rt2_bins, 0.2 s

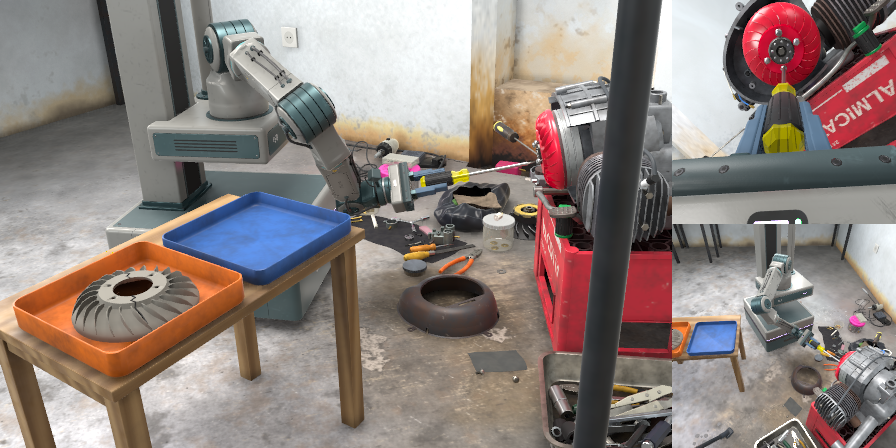R 557 -17 334, 97 13 19, 22 -78 -58, 31. Base. Camera 746 -1589 952, -25 87 -42, 97 25 -6

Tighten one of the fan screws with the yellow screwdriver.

0 128 127 128 40 114 113 206 128 128 128
